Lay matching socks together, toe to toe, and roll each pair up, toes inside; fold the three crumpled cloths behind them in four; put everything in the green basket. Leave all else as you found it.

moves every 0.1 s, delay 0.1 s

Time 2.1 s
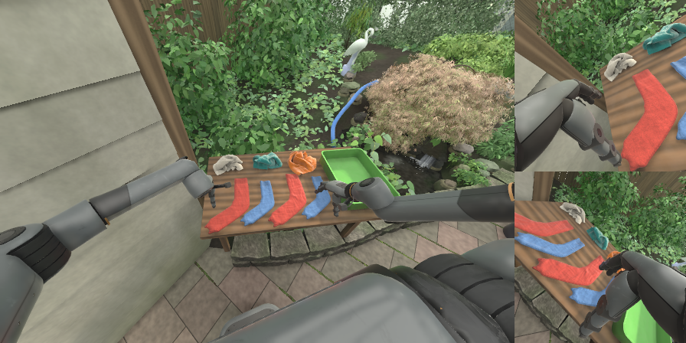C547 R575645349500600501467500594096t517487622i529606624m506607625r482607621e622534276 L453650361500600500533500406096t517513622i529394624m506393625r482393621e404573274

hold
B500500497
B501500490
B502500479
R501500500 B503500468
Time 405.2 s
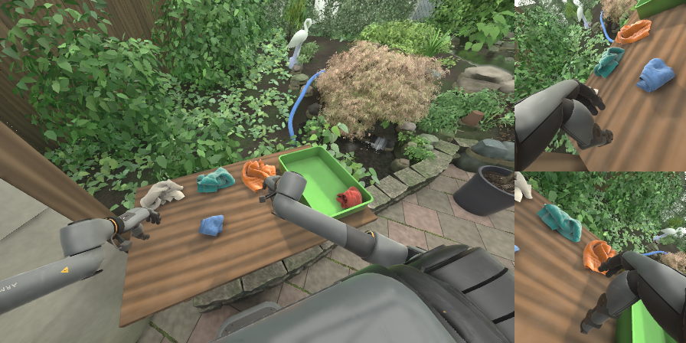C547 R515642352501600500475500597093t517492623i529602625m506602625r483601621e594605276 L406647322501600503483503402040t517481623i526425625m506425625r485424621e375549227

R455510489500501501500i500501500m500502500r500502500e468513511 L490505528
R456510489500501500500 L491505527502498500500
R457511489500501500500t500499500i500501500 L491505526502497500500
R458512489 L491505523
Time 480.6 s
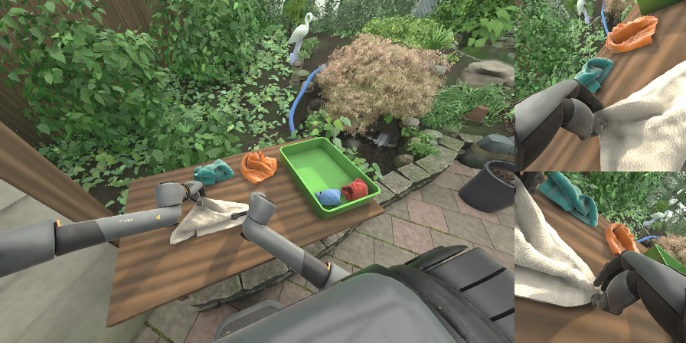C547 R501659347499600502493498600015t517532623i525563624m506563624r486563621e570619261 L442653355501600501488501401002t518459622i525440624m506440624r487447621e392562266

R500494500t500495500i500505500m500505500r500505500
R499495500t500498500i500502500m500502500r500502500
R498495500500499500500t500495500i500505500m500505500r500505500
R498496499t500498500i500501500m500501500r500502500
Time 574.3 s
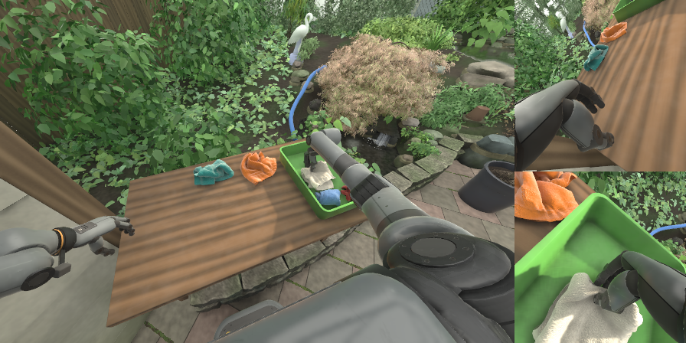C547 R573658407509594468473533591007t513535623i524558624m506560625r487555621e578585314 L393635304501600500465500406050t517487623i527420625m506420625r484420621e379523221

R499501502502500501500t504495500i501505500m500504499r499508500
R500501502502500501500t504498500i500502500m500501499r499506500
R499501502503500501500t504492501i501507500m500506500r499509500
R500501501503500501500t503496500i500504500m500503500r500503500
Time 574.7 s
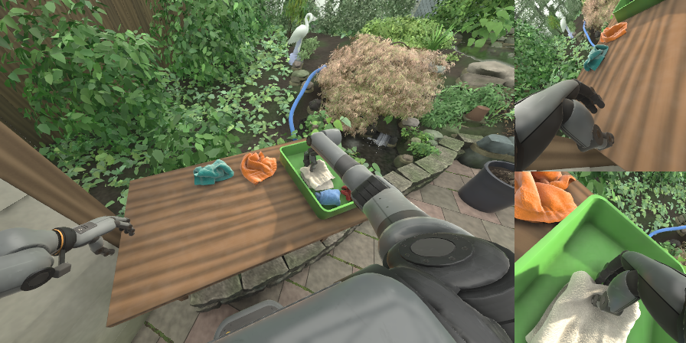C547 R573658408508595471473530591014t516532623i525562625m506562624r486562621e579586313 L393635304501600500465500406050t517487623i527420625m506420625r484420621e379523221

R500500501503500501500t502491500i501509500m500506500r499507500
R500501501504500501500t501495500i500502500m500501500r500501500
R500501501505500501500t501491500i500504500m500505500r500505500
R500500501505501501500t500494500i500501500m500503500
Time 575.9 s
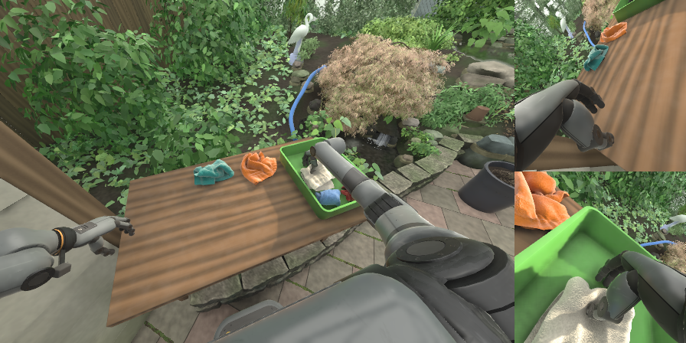C547 R573658410502600493472507596046t517513623i526576625m506576624r485576621e586592304 L393635304501600500465500406050t517487623i527420625m506420625r484420621e379523221

R501501499506500502500m500501500
R501501499507500502500i500501500m500501500
R500502499506500502500t499501501i500501500m500501500
R500502499505500502500t499502501
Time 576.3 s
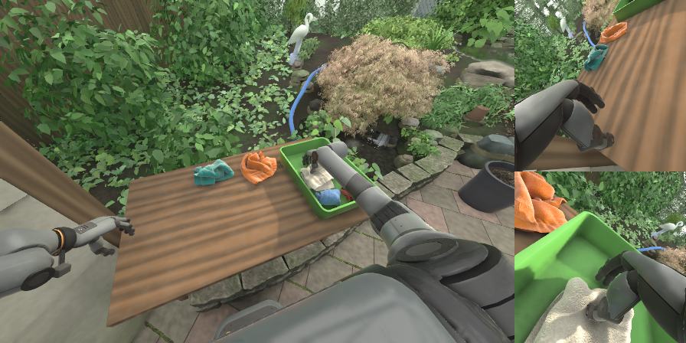C547 R573658410499600503472497596049t517512623i526577625m506577625r485578621e589595299 L393635304501600500465500406050t517487623i527420625m506420625r484420621e379523221

R500502500
Rt500503500
Rt500503500
Rt500504500
Ri500501500m500501500r500501500
R500500500 L502500503
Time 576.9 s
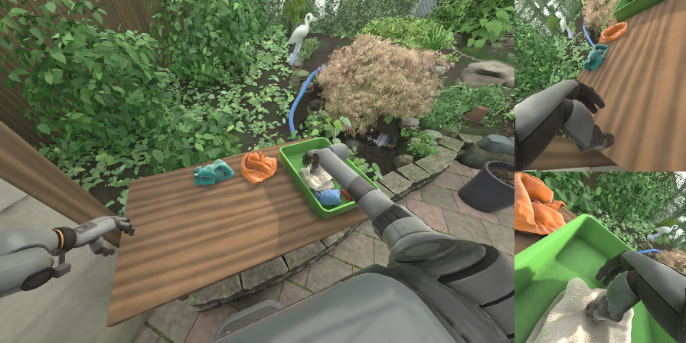C547 R572657411498600506473494596048t517513624i526578625m506578625r485578621e590596298 L393635304501600500465500406050t517487623i527420625m506420625r484420621e379523221

R500495500m500502500r500502500 L504500506500499500500
R500490500i500501500m500501500 L505499508500498500500
R500484499t500501499 L505499509500497500500
R500480498499500499500t500499499i500501500m500501500 L506498511500497500500
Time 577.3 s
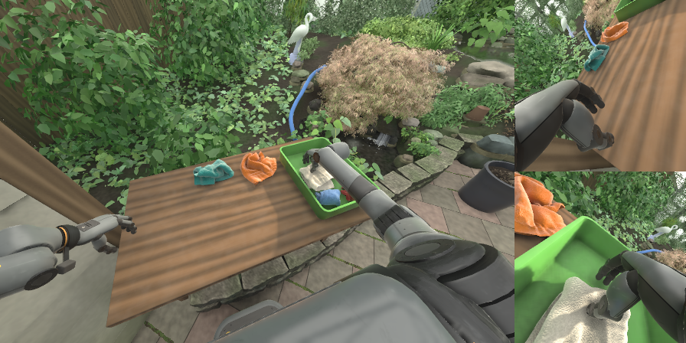C547 R572655410498600506472494596047t517516624i526579625m506579625r485579621e591595297 L394635306501600500466500406050t517487623i527420625m506420625r484420621e378525220

R501480498t500498500 L507498512500496500500
R500479497499499500500 L509498514501496500500
R499478495t500498500 L509499515501496500500
R497475492499499500500 L509499515500497500500
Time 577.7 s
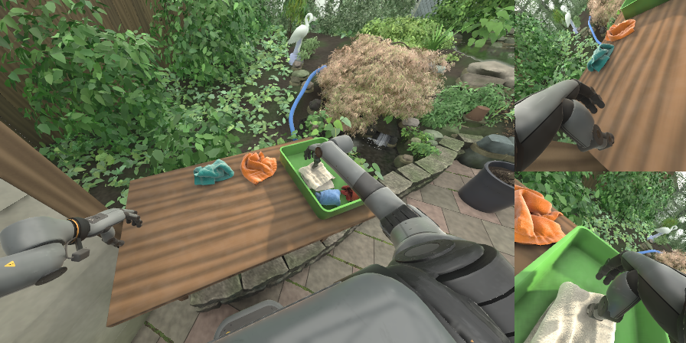C547 R573646409499600505472495596049t517514624i527579625m506580625r484580621e594593296 L397634312501600500471500404050t517487623i527420625m506420625r484420621e377530221

R495473488 L509498515500497500500
R494473486499498500500 L508499515500497500500
R491475485499497500500 L508499515500497500500
R489481486 L508500515500497500500
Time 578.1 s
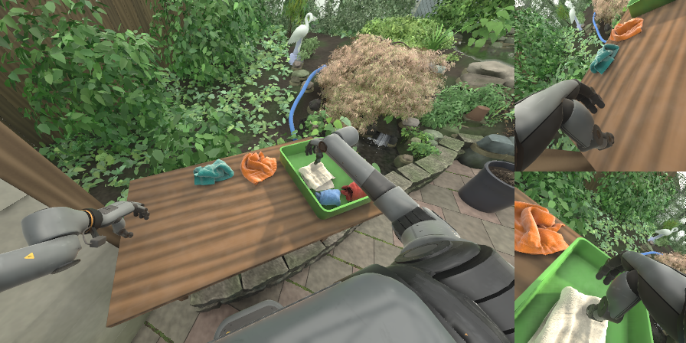C547 R571635405499600504470496595050t517513623i527579625m506580625r484580621e599591293 L401634318501600499476500403050t517487623i527420625m506420625r484420621e376533225

R488487488499498500500 L509500516501497500500
R485493488499497500500e506497496 L508500516501497500500
R481497488500496500500 L509500517
R476500487500496500500 L509501518501498500500
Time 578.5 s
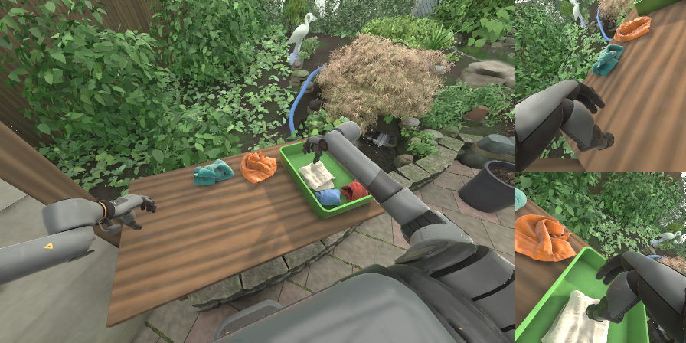C547 R565628399499600503467496594050t517513623i527579625m506580625r484580621e602590290 L405634325501600500481500402050t517487623i527420625m506420625r484420621e376536230

R470500486500495500500 L509501519501497500500
R466500485500494500500 L509502519501497500500
R463500484499494500500 L509501520501498500500
R461500484499494500500 L509502519501498500500
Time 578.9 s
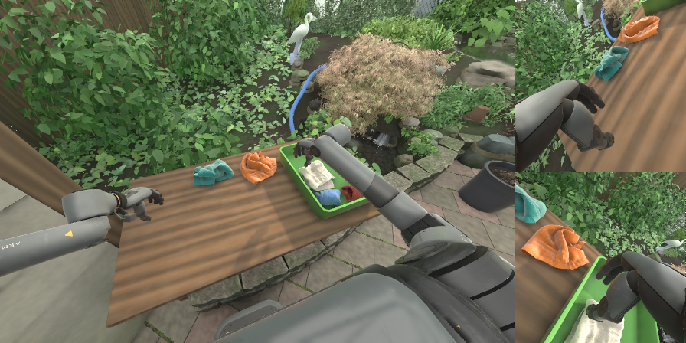C547 R553628393499600504460496592050t517513623i527579625m506580625r484580621e601592289 L409634333501600501484501401050t517487623i527420625m506420625r484420621e377540237

R460500484500493501500 L509501519501498500500
R462500485500493501500 L508502517501498500500
R463500486500494500500 L508502517501498500500
R465500487500495500500 L507502516501498500500
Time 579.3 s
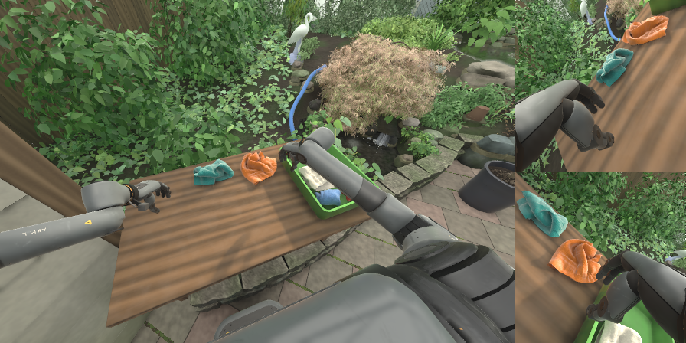C547 R536628386498600503451497587050t517513623i527579625m506580625r484580621e598594290 L413635342501600502487502401050t517487623i527420625m506420625r484420621e378543244

R465502488500495500500 L506501514
R465504489500494500500 L506501512501499500500
R464505489500494500500 L505500510
R464506490500495500500 L503500506
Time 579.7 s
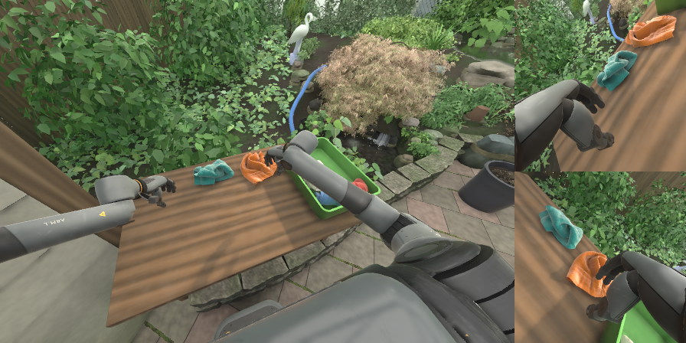C547 R520629381498600503444497583050t517513623i527579625m506580625r484580621e592597293 L416636348501600503489503401050t517487623i527420625m506420625r484420621e380546249

R464507490500495501500
R467507491500495501500 L500500500500499500500
R470507492500495500500
R474506494500496500500
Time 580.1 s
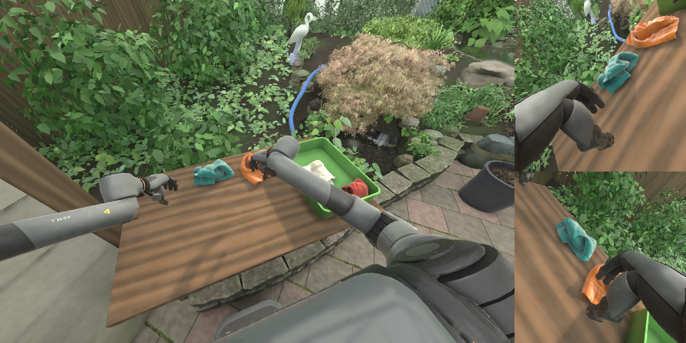C547 R505632377498600503438497578050t517513623i527579625m506580625r484580621e585600296 L416636350501600503490503401050t517487623i527420625m506420625r484420621e381547251

R479505495500497500500
R487503496
hold
hold
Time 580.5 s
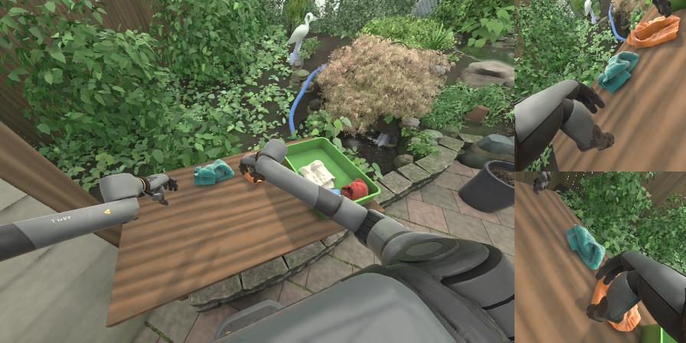C547 R496634375498600503434497575050t517513623i527579625m506580625r484580621e580601298 L417636350501600503490503401050t517487623i527420625m506420625r484420621e381547251

hold
hold
R494503503500499500500t500502500i500499500m500499500r500499500 L502502506t500499500i500501500m500501500r500501500
R488506506t500504500i500498500r500497500 L504505512t500496500i500502500r500504500
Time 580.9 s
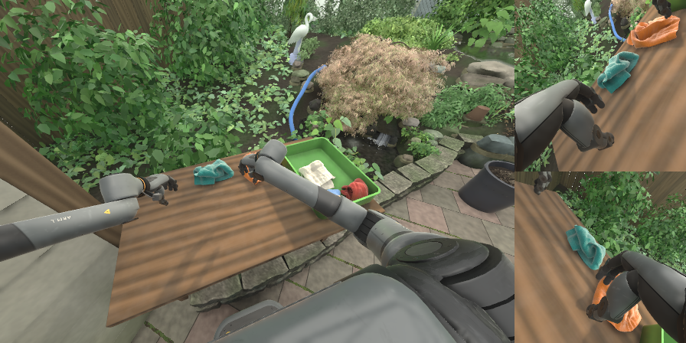C547 R495634374498600503434497575050t517513623i527579625m506580625r484580621e580602298 L417636350501600503490503401050t517487623i527420625m506420625r484420621e381547251

R484508508499499500500t501512499i500494499m500497499 L506507517499500500500t501487499i499507499m500504499e509503519
R481510510499499499500t500504500i500496500m500495500r500495500 L507509520t500495500i500505500m500505500r500504500e511504521
R478511511499499499500t500502500i500497500 L509509522499499500500t500496500i500503500m500502500r500503500e513507523
R477511511499499499500t500502500i500498500m500499500r500496500 L509510523499499500500t500491499i500506500m500504500r500504500e515508524
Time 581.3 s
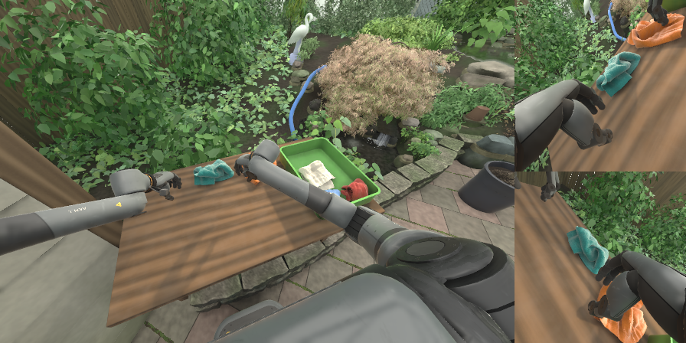C547 R489638378499600501433498574039t517521623i526575624m506577624r485577621e573602301 L419639356501600502490502400037t517478623i526426624m506423624r485424621e384549258

R476511511t501512498i499493499m500498499 L509510524499499500500t499500500i500502500
R476512511500499500500t500503500i500496500m500495500r500496500 L509511524t500496500i500503500r500504500
R477512510500499500500m500496501 L509510523t500502501m500501500
R479511509t499497502i500499501m500496501r500497500 L508509521500500501500i500501500r500503500
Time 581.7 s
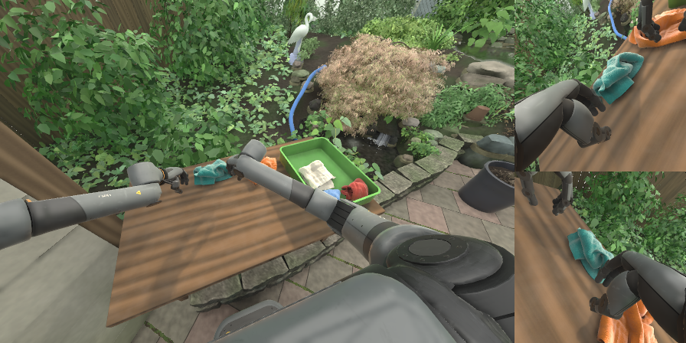C547 R478643383500600500432500573028t517527622i526570624m506574624r485572621e563600306 L423644367501600500492500400031t517476623i526429625m506427624r485428621e392552268

R479510508t500501500i500499500m500501500 L507509520t501492499i500506499m500503500
R480509507500501500500t501510498i500495499m500498499r500498500 L508509520500500500500t500499500i500502500m500504500r500502500
R480509507500502500500t500502500i500499500m500499500 L508510520t500495499i500502500m500501500
R481509507501502500500t500506499i500496500m500496500 L507510519t499503501m500501501r500502500
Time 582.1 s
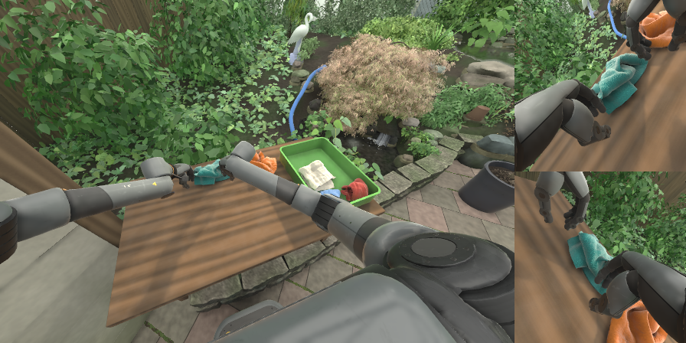C547 R469648386500600499432501573027t517527623i525569624m506571624r485569621e552599309 L426648376501600500492500400024t518471623i525433624m506429624r485431621e400556276

R485509506501502500500t499496501i500500501m500499500 L505509514t499500500m500500501
R489508504t500502500i500498500m500499500 L504509509t500494498i500504499m500503499r500505500
R494508503t500496501i500501500m500499500 L502509505t500499500i500501500m500501499r500502500
R497509502i500501500 L501509502t500502501i500499501m500502500r500499500
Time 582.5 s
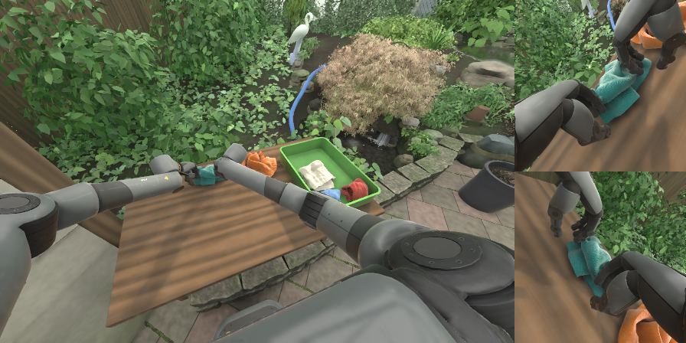C547 R462652389500600500434500575023t517528623i525566625m506569624r486568621e544597310 L429652382501600500492500400023t517472623i525433624m506430625r486433621e408560281

R499510501 L500509500499500500500i500498501
R499509502499500500500 L500510500
R499508502499500499500 L500509500499500500500t500501500e508503505
R499508501499500499500 L500509500499500501500
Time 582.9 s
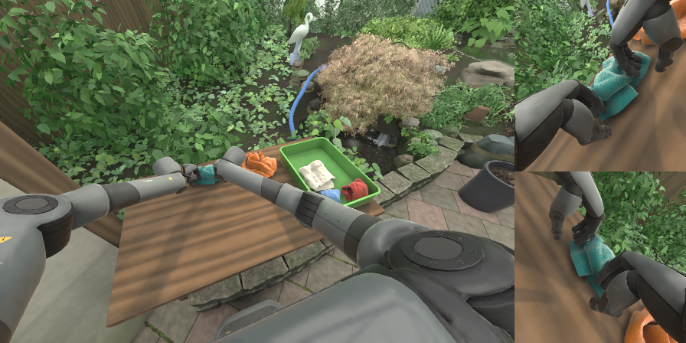C547 R462656390500600499434501575025t517526624i525567625m506568624r486568621e541596310 L429656383501600499492499400024t517473624i525433625m506432625r486432621e411563283

R499508501 L500507500499500501500
R500507501499500499500 L500508499
R500506501 L500507500499500500500
R500505501 L500505500
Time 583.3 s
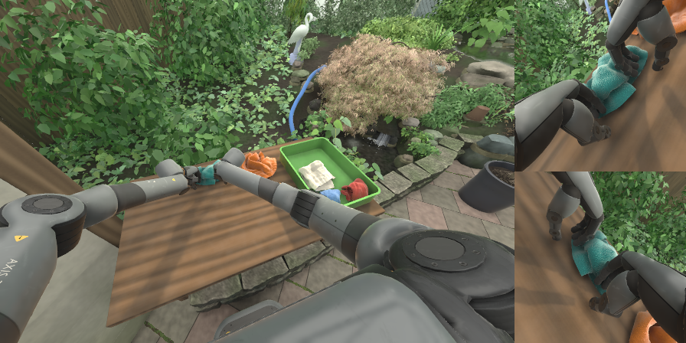C547 R461659390502600498434503575025t517526624i525567625m506568624r486568621e538595310 L429660383500600497491497400025t517474624i525433625m506432625r486432621e414564284

R499503500 L501502501
L500502500
Li500499500
hold
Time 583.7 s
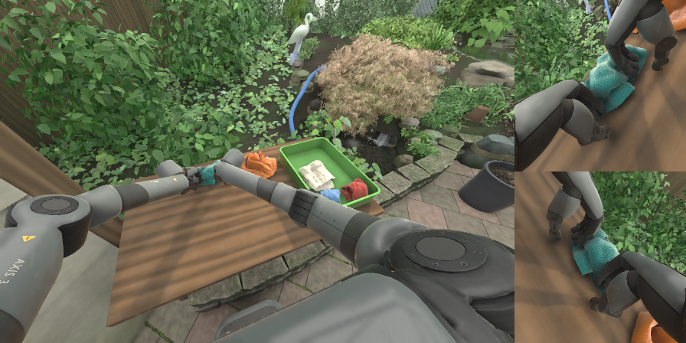C547 R461660391502600498434503575025t517526624i525567625m506567624r486568621e537595311 L429661383500600497492497400024t517474624i525433625m506433625r486432621e415565285

hold
R502501496 L501501496
R503501492 L502501492i500498500
R504501488 L503502487
R505501485m500500501 L503502484
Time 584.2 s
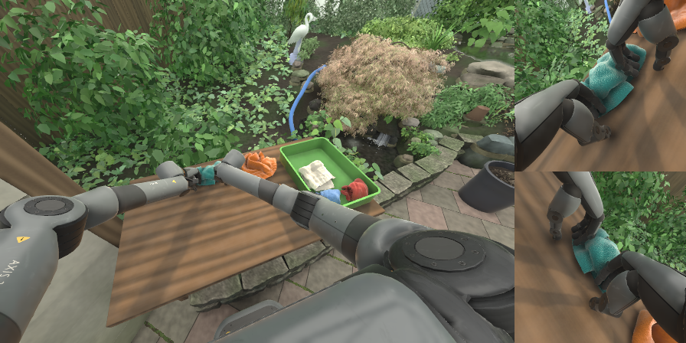C547 R462661389502600498434503575025t517526624i525567625m506568624r486568621e539596309 L429661381500600497492497400025t517474624i525432625m506433625r486432621e413565283

R506500485 L504502483
R506500485 L504502482i500501500
R506501485 L503502482
R506501485 L503502483499499500500e488498491
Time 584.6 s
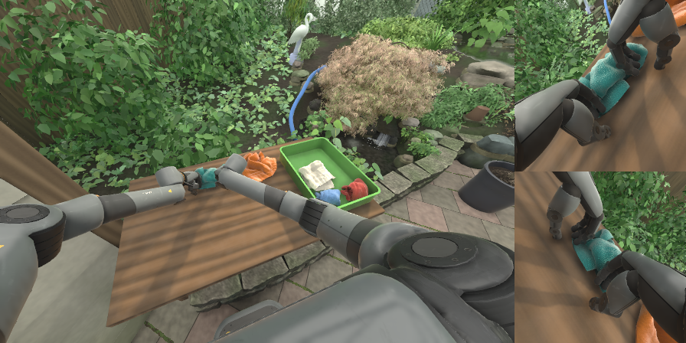C547 R464660382502600498434503575025t517526624i525567625m506568625r486568621e545601306 L431661375500600497492497400025t517474624i526431625m506433625r486432621e406565279

R506501484499501500500m500499499 L503502482i500501500
R507501484 L502502481i500502500m500499499
R508501485 L502502481500499500500
R507501485 L502502480500498500500
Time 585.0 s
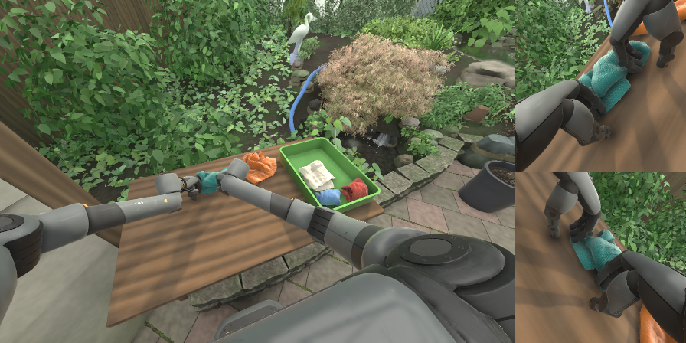C547 R467661376502600498435503576025t517526624i525567625m506568625r486568621e551605302 L432661367500600497492497400025t517474624i525432625m506432625r486432621e400564274

R507501484500501500500 L501502480499498500500
R508500484e514505493 L501502480499498500500m500500501
R508501485499501500500 L501502480499498500500m500501501
R508501485499501499500 L501502481499498500500
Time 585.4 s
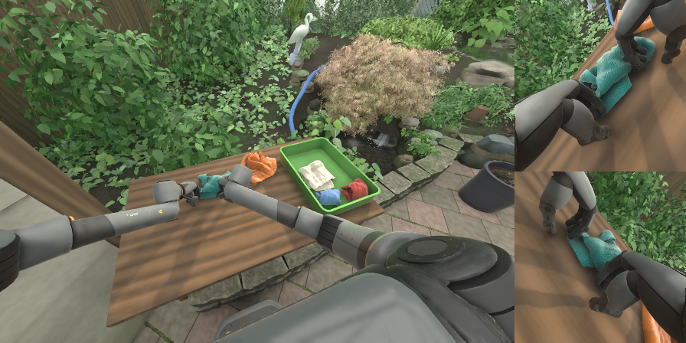C547 R470661369502600498435503576025t517526624i525567625m506568624r486568621e557608298 L433661359500600497495497400025t517474624i525433625m506432624r486432621e395566268

R508500486 L500502481499498500500
R508501486500501500500 L500502481500498500500
R508501486 L500502481500498500500
R508501486499502500500 L500502480499498500500e492498489
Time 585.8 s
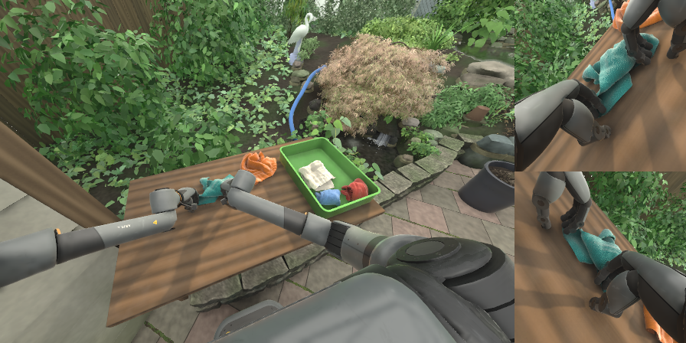C547 R473661363502600498436503577025t517526624i525567625m506568624r486568621e562610294 L433661352500600497498497400025t517474624i525433625m506433625r486432621e391566262

R509501486 L500502480499498500500e493497491
R509501486500502500500 L499502480499498500500
R510500486500502500500 L498502480499498500500
R510500485 L498502479499498500500
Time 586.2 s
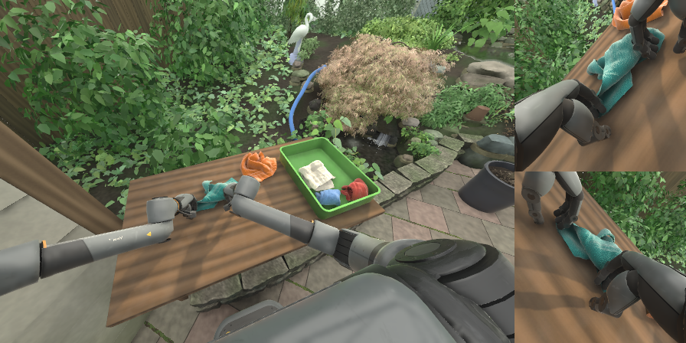C547 R477661356502600498439503579025t517526624i525567625m506567624r486568621e566612289 L433661343500600497501497400025t517474624i525433625m506433625r486432621e387566257

R510501486500502500500 L498502479500498500500
R509501487500502500500 L498502480500498500500
R509500488499502500500 L498502482499498500500
R509501488499502500500 L498502483
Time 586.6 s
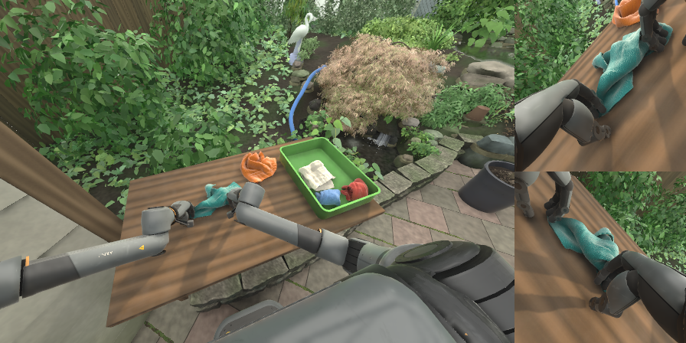C547 R481661350502600498441503580025t517526624i525567625m506567624r486568621e571613283 L432661335500600497504497400025t517474624i525433625m506433625r486432621e384566251

R508501489500502499500 L498502484499498500500
R507500491500502499500 L498502485
R506501492 L498502487
R505501494m500500501 L499503489500499500500m500499500
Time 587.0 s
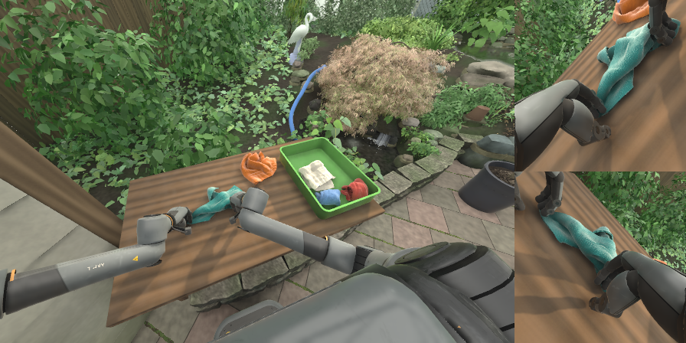C547 R485661345502600497443503582025t517526624i525567625m506567624r486568621e574614279 L432661329501600497506497400025t517474624i525433625m506433625r486432621e382566247

R502501496
L499502497
hold
hold
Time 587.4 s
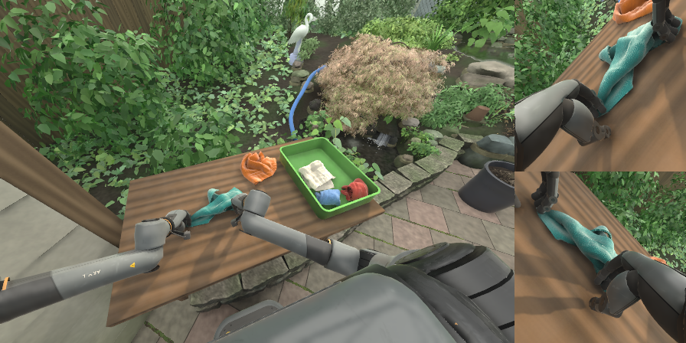C547 R486661344502600497443503582025t517526624i525567625m506568625r486568621e576614278 L432661326501600497507497400025t517474624i525433625m506432625r486432621e381566244

R500501500
R500499500t500499500i500501500m500501500 L499501499t500501500i500499500r500499500
R500494499 L500498499
R501488499i500502500m500502499r500501500 L500494498t500502500i500498500m500499500r500499500
R501483498t500499500i500501500 L500490498e498491501
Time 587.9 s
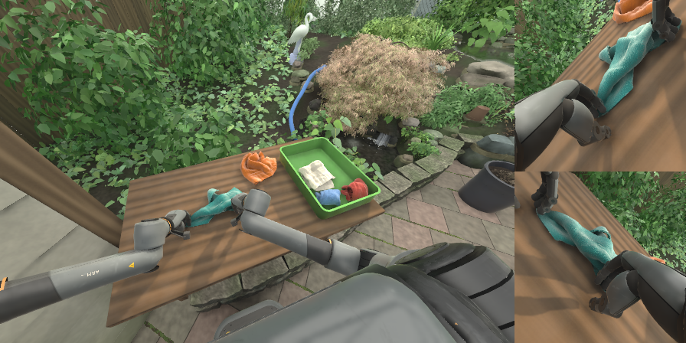C547 R486659343502600497443504582026t517525624i525568625m506568625r486568621e576614277 L432660326501600497507497400026t516474624i525432625m506432625r485431621e381566244

R501482498t500498500i500502500r500502500 L500487499t500502500i500498500m500498500r500498500
R501483499i500501500m500501500 L500487499i500499500
R501485501t500496500i500503500m500503500r500503500 L501489500t500503500i500497500m500497500r500496500
R500488504t500497500 L502491502500499500500
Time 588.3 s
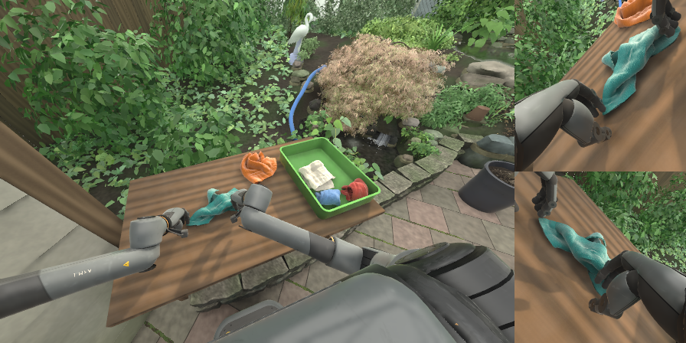C547 R487652343502600497443503582030t517524624i526570625m506570624r485570621e577613278 L432655325501600497507497400030t516476624i526430625m506430625r485430621e380562244

R500490508500499500500t500496500i500504500m500504500r500504500 L503491505500498500500t500504500i500497500m500497500r500497500
R501491514501498501500t500497500i500504500m500503500r500504500 L504491507500497500500t500504500i500497500m500496500r500497500
R502492519501498501500t500497500m500503500 L505491509501497500500i500497500
R502492522501497501500t500496500i500504500m500504500r500504500 L506492510501496500500t500504500i500496500m500496500r500496500
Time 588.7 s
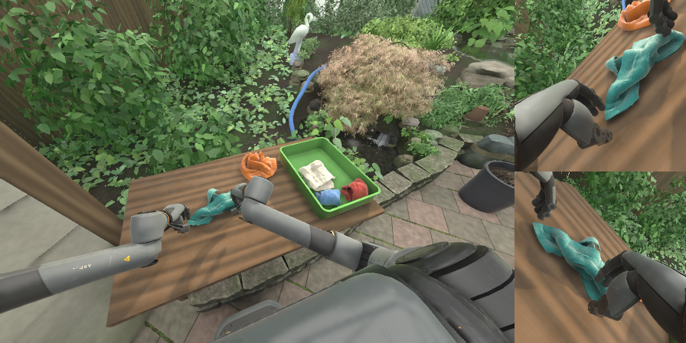C547 R487647347501600498442502581038t517520624i526574625m506574624r485575621e577612281 L433651328501600497511497401038t516480624i526426625m506426625r485426621e380561245

R501493523501497501500 L506493510501496500500
R501493523501497501500t500495500i500504500m500504500r500504500 L506493511501496500500t501505500i500495500m500496500r500495500
R501495520501497500500 L505494510501496500500t501503500i500497500r500497500
R501495516501498500500t500495500i500505500m500505500r500505500 L504495508501497500500t500505500i500495500m500495500r500495500
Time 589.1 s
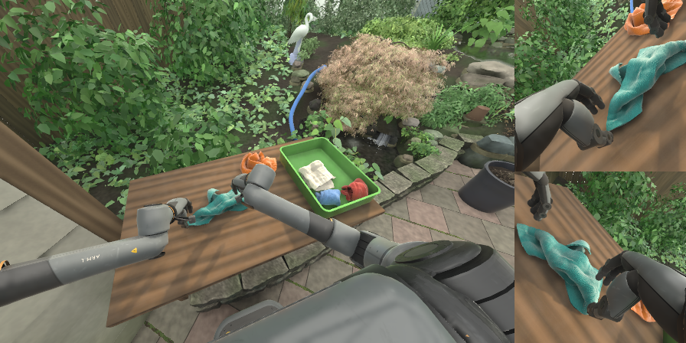C547 R488644357500600499438501579046t517515624i526578625m506578624r485579621e576610287 L436648332501600499517499401046t517484624i526422625m506422625r485421621e382561248

R501496512 L503497505501497501500t500504500
R501498506500499501500 L501498503
hold
hold
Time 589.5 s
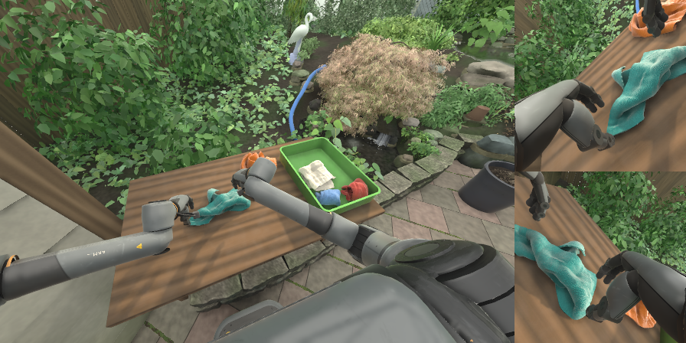C547 R488643361500600499437500577054t517512624i527582625m506583624r484583621e575608290 L436647334500600500520500402054t517489624i527418625m506418625r484417621e383562250

L501500499
R499501500500498500500
R497502501500494500500 L502501501500498500500
R496503503501489500500 L502502502500496500500t500499500i500501500m500501500r500501500
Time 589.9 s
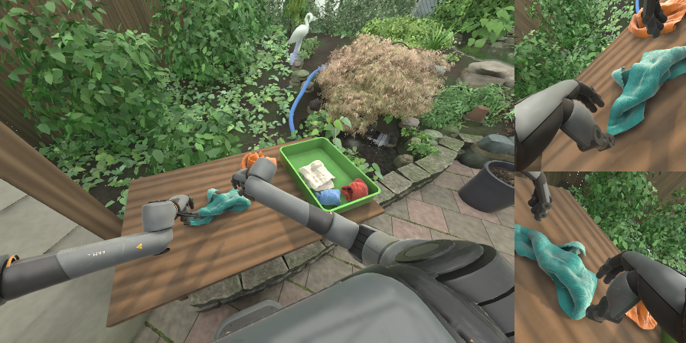C547 R488643362500600500435500576054t517511624i527582625m506583624r484583621e576608291 L437647334500600500520500402055t517489624i527418625m506418625r484417621e383562250

R495504505501485500500 L503502503500494500500e504503507
R493504505500482500500 L504502504501493500500
R493504505500482500500 L504503504501494500500
R493504506500482501500 L503503503500494500500
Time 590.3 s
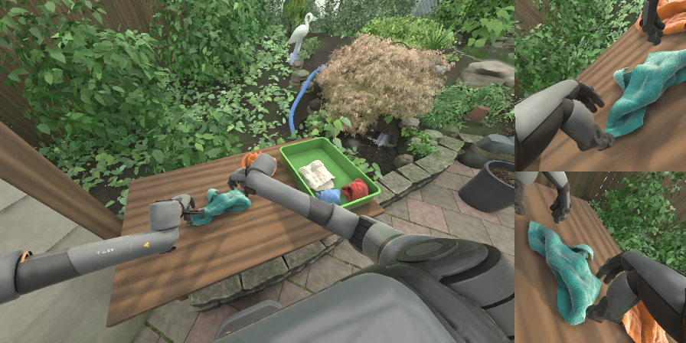C547 R485645363500600500419500558055t517511624i527582625m506583624r484583621e576605295 L438648336500600500529500404053t517488624i527419625m506418625r484418621e384564253

R493504505500481501500 L504502503500493500500
R493504505500482500500 L504503503500493500500t500498500i500501500r500501500
R493505505500482500500 L504503503500493500500t500494500i500503500m500502500
R493505506500482501500 L504503504500493500500t500499500i500501500m500501500
